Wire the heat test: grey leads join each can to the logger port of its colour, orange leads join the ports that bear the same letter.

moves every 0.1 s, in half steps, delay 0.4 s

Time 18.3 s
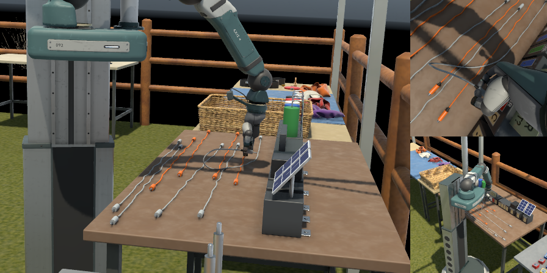C512 R540610699486578439508563578000t517537604i519558607m506545563e491484685

R508502497
R504500498
hold
hold
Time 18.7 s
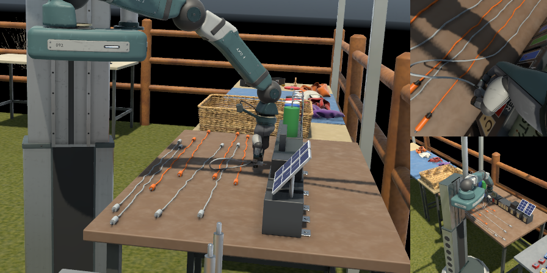C512 R547617700486578439511562578000t518537605i519557607m506545563e491502684

hold
hold
hold
hold
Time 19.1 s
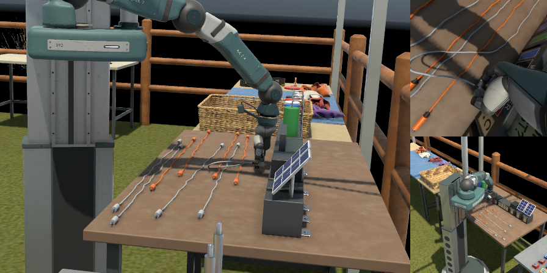C512 R548618700487579439511562578000t518537605i519557607m506545563e490504684

hold
hold
R507500498503498494500
R513498495504496490500
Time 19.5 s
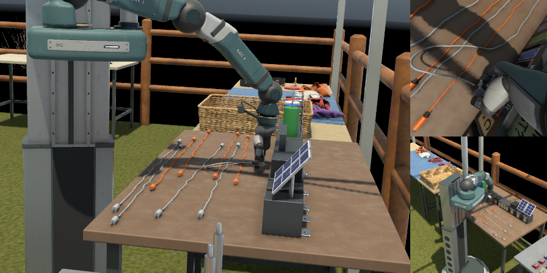C512 R548618700487579440511562578000t518537605i519557607m506545563e490504684

R511498494503498491500
R508500497
R507498498
R507498498
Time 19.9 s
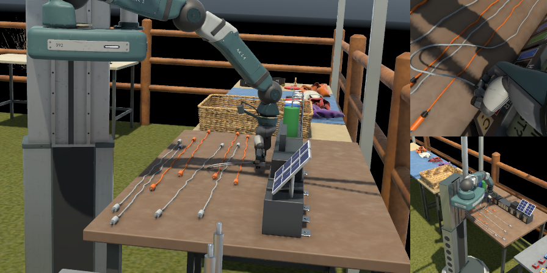C512 R549618699490580440512561579000t518537605i519557607m506545563e491503684

R510500498
R510500498
R507500498
hold
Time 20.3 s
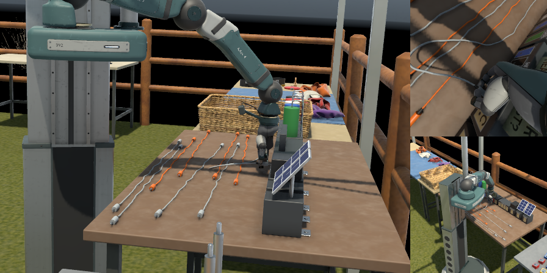C512 R552617699492580441513560579000t518537605i519557607m506545563e491502683

hold
hold
R506498500500500500500t503519490i505479484
R510496498
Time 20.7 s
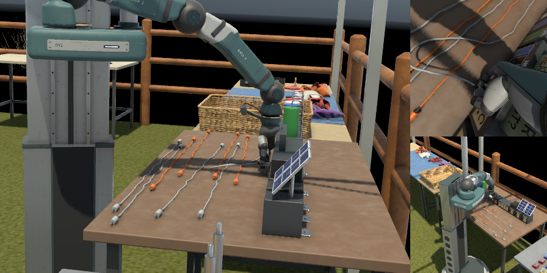C512 R553618699492580441513560579000t518537605i519557607m506545563e491504682

R513498495
R513498495
R517496497500500497500
R520496496503498494500
R520494496504494490500
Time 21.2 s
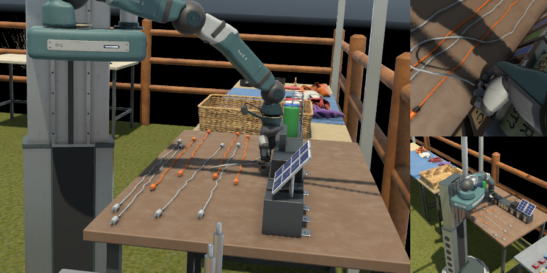C512 R554617699492580441513560579000t518537605i519557607m506545563e491505682

R520494496504494487500
R518494498504496490500t502520487i504480486
R517494497
hold
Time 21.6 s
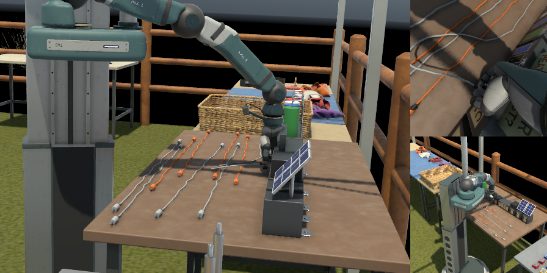C512 R555618698494581441512559580000t519537605i519557607m506545563e491507682

hold
R507498501500502500500t500518489i503481488
R500500503t500508496i501491496
R500500503t500499500i500499500
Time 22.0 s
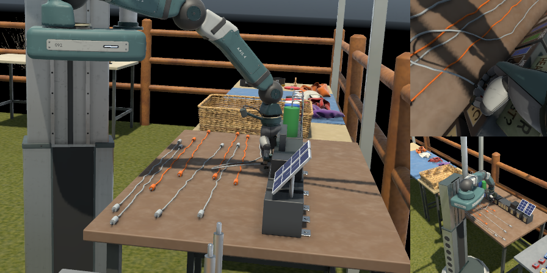C512 R556618698502582442512557581000t520537604i519557607m506545563e491502682

R500498503t501498501i500502500
R496486510499498501500t501496501i500504500
R489470520499496501500t499494500i499506499m500499504
R476454529500494500500t498494501m500499506
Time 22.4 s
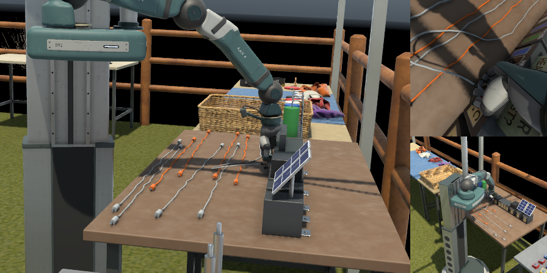C512 R556618698502582442512557581000t520537604i519558607m506545563e491501682

R463446528500494500500t498497501i499503501m500500507
R445444503503502497500m500500506
R434448468504514493500m500500505
R438462429507528490500t499500500
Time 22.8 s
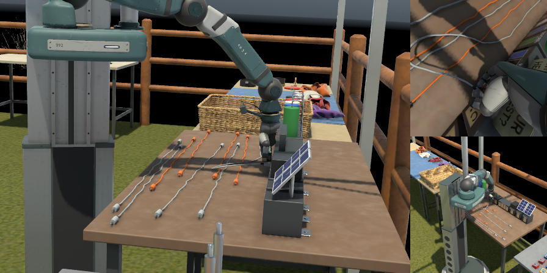C512 R555615700502582442511557581007t520532605i519562607m506544564e491497684

R450478398508540488500m500500502
R458486387509546487500
R461488387511548485500
R462488388509550484500
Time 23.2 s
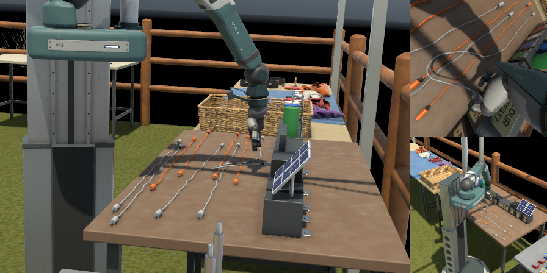C512 R544603701504583444514555582011t518529606i518565608m506543572e490475685

R465488391509550484500
R466490392511550483500
R468490394511550483500
R467490395511550483500
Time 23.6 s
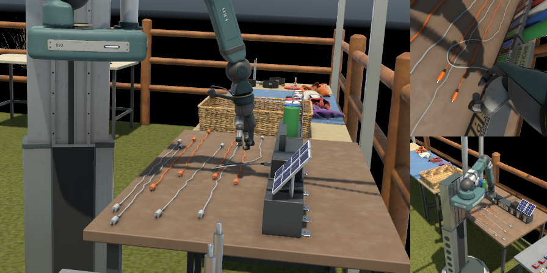C512 R534599678495587450547546576011t517529606i518565608m506543574e490460672

R467490395509550481500
R467490395509550481500
R465490394508550483500
R464490392508550483500
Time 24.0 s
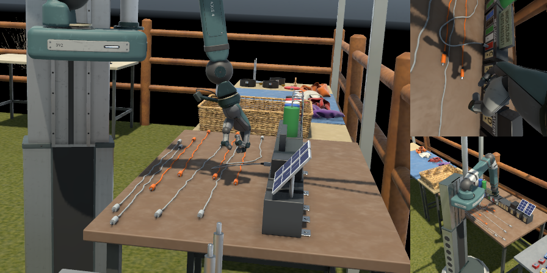C512 R527597656490591461577532555011t517529606i518565608m506543574e489453657

R464488389506550481500
R462488388505546483500
R464490395504542484500
R470494420502532489500
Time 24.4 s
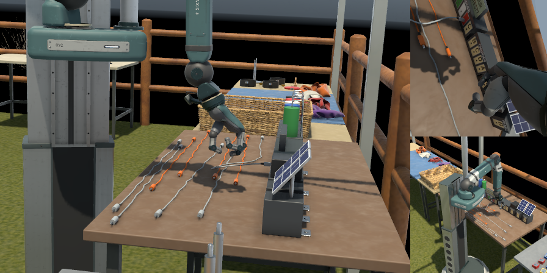C512 R520595635490596472596517522011t517529606i518565608m506543574e487451641

R481496447501520493500
R491498472
hold
R498500496500500500500
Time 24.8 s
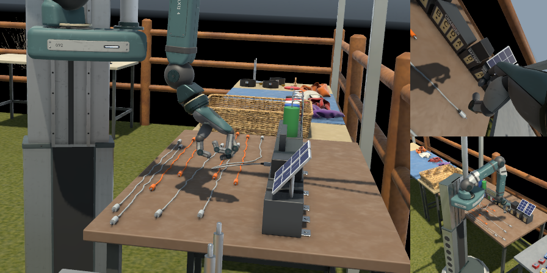C512 R512592613494598480599504488011t517529606i518565608m506543574e482451624

hold
hold
R500510500e500510500
R500526500e500526500
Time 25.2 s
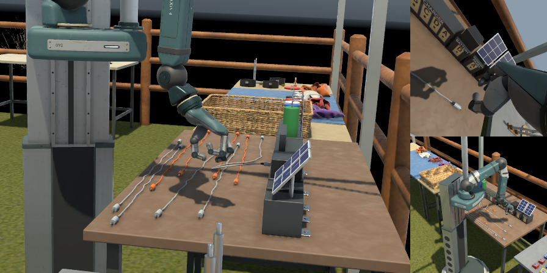C512 R510592606495598481598501479011t517529606i518565608m506543574e480451620

R500540500e500540500
R500542500e500542500
R500534500e499534501
R499516501
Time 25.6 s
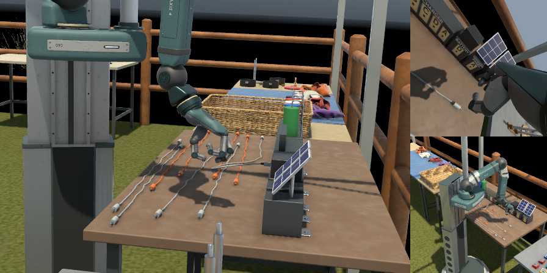C512 R510593605495598482598501478011t517529606i518565608m506543574e480452619

R497504500
hold
hold
hold
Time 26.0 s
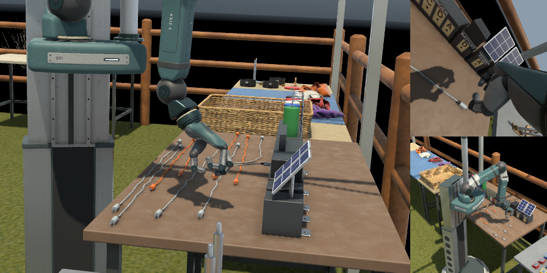C512 R510601605495598482598501478011t517529606i518565608m506543574e480461619

R497514492500502500500
R492530482500504500500
R488546475500508500500
R485554469500510500500
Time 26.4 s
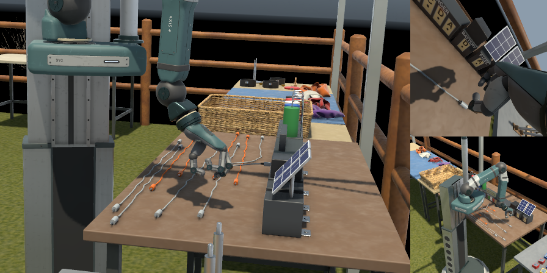C512 R510602605495598481598501478011t517529606i518565608m506543574e480461619

R483552468499508499500
R485546472499508499500
R489534479500506500500
R492520488500504500500
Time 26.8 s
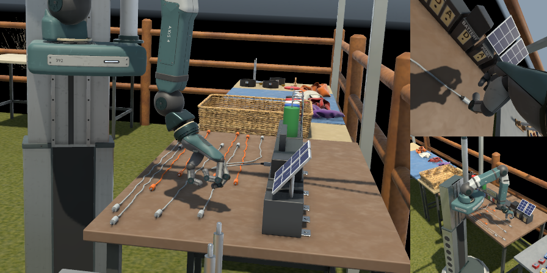C512 R508609601494598482597501474011t517529606i518565608m506543574e481467616

R496510493
R497506497
hold
hold
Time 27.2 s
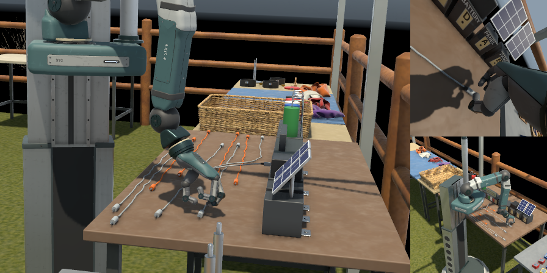C512 R506618596494598482595501469011t517529606i518565608m506543574e482477610

R499500499
hold
R500500500
hold
R501502501
R500506503501502499500
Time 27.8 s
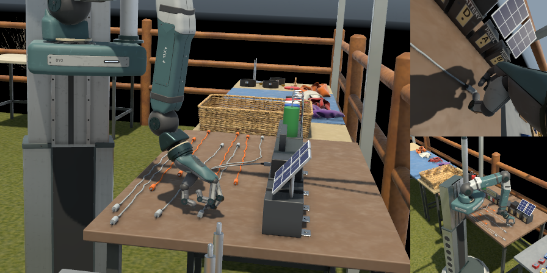C512 R505620595494598482595500469011t517529606i518565608m506543574e482479609

R500508506
R502510507503502500500
R503510506
R503508506
R500508506
R500510506500498500500
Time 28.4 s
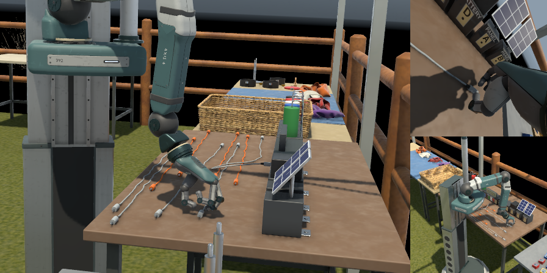C512 R505621596494598483595500468011t517529606i518565608m506543574e482480609

R502510507
R502510504
R501510501
R500508500
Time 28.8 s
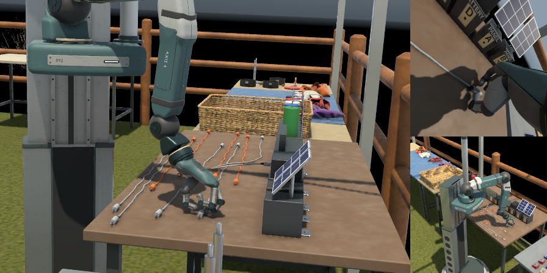C512 R506623597494599484595500467011t517529606i518565608m506543574e483482610

R499506501
R499498501
hold
hold
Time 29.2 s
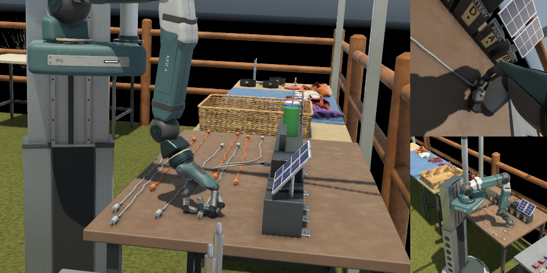C512 R506625598494599484595500468011t517529606i518565607m506543574e484484610

hold
hold
hold
R500504500t500505500i500495500
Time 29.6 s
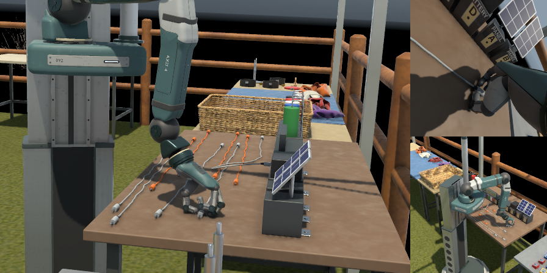C512 R506625598494599484595500468011t517529606i518565608m506543574e484484610

R500506500
Ri500495500
Ri500496501
Rt500501500i500496501
Rt500497500i500498501
Rt501506496i501493496m500500499
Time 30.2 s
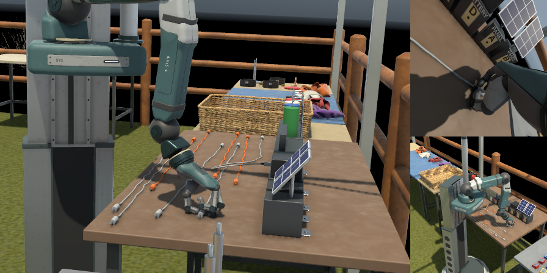C512 R506625598495599484595500468005t517533606i518561607m506543574e484484610

Rt502516491i503486491m500500497
R497500500t503522487i504481487
R497490500m500500497
R497474500t503518491i504481488m500500497
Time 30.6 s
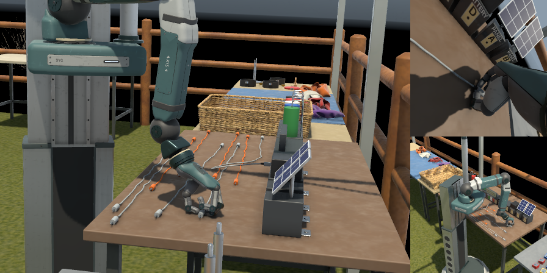C512 R506625598495599484595500468004t517532606i518559608m506543574e484484610

R500458503500498500500t502514493i503484490m500500497
R505444515500494503500t501510496i502487493m500500497
R510432531499486507500t501507497i502490494m500500497
R517422552498474514500m500500497
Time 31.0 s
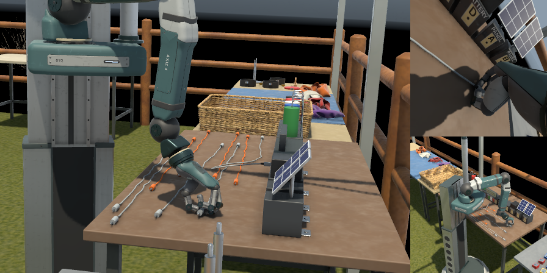C512 R506623598494599484595500468000t518537604i519557607m506543570e483483610

R524418569497462521500t501509496i501488493m500500497
R525420578495454526500t501512494i502487492
R526426581497452527500t502514493i503485490m500501498
R527432583497450527500t502516491i502483488
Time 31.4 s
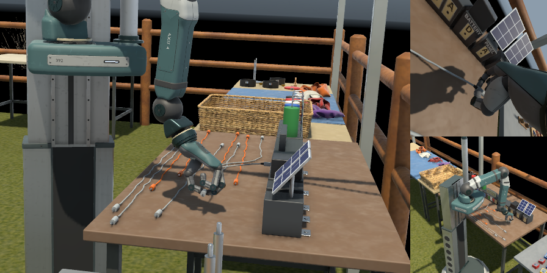C512 R507610603492598482597504476000t518536605i520557608m507544566e482471614

R527436583495450526500t503518489i503481486m500501499
R527448583495450526500t503520488i505479485
R527460588495448526500
R527472591495448523500
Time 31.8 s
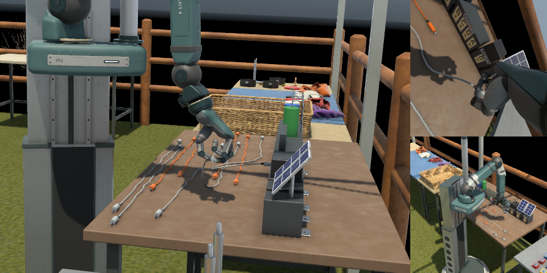C512 R512593619482595474597521509000t517536605i519557607m507544563e479452630

R529484595495448523500
R528494599495448523500
R528498602495448520500
R529500609495448520500
